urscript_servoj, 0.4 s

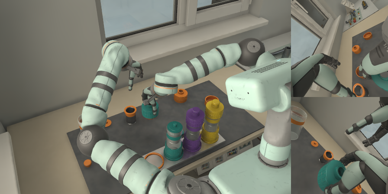R joints 128 24 -97 87 -121 84 -110, 515 97 190, 1 0 -100, 100 -1 1, 61, tips 13 1 104, 17 75 105, 3 74 105. L joints 90 49 -40 79 119 -100 27, 594 117 269, -1 -1 -100, -62 79 0, 77, tips 12 5 105, 18 -84 106, 3 -84 105. Torso joints 220. Base. Camera -157 447 886, 68 -34 -65, -46 -89 -3
servoj([2.2379, 0.4213, -1.6874, 1.5163, -2.1146, 1.4576, -1.9252]) # right
rq_move(63) # right
set_thumb([0.013, 0.001, 0.104]) # right
set_index([0.017, 0.075, 0.105]) # right
set_middle([0.003, 0.074, 0.105]) # right
servoj([1.5632, 0.8576, -0.7031, 1.3778, 2.0724, -1.7408, 0.4703]) # left
rq_move(12) # left
set_thumb([0.012, 0.005, 0.105]) # left
set_index([0.018, -0.084, 0.106]) # left
set_middle([0.003, -0.084, 0.105]) # left
set_torso([0.220])
set_base([0.000, 0.000, 0.0000])

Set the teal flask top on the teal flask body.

servoj([2.3411, 0.6064, -1.5694, 1.7984, -2.0278, 1.4351, -2.0358]) # right
rq_move(109) # right
set_thumb([0.013, 0.011, 0.104]) # right
set_index([0.017, 0.069, 0.105]) # right
set_middle([0.003, 0.070, 0.105]) # right
servoj([1.4574, 0.9530, -0.6704, 1.5311, 2.2294, -1.7077, 0.5754]) # left
rq_move(13) # left
set_thumb([0.013, 0.005, 0.105]) # left
set_index([0.017, -0.083, 0.105]) # left
set_middle([0.003, -0.083, 0.105]) # left
